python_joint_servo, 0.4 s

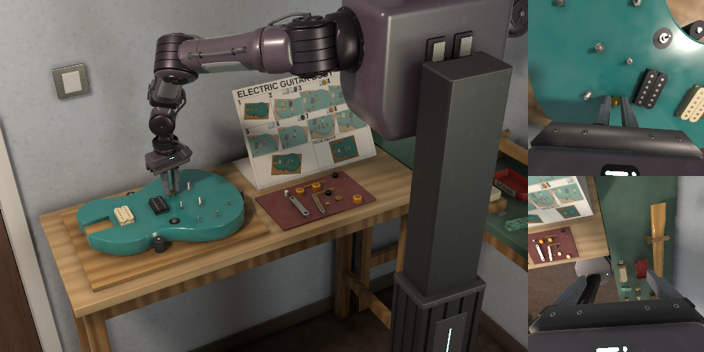R joints -12 120 15 124 -73 25 135, 377 -347 408, 0 0 -100, 0 -100 0, 110. L joints 77 47 -120 58 -50 12 -55, 513 435 87, 0 0 -100, -30 95 0, 17. Torso joints 924. Base. Camera -990 733 1045, 80 -30 -52, -37 -93 -3
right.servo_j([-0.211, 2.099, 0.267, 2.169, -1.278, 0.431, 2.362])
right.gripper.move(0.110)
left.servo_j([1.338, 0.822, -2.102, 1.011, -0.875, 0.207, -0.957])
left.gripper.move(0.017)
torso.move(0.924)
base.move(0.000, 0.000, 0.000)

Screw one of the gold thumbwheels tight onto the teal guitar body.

right.servo_j([-0.212, 2.099, 0.267, 2.169, -1.277, 0.431, 2.362])
left.servo_j([1.367, 0.808, -2.176, 1.024, -0.835, 0.232, -1.842])
left.gripper.move(0.000)
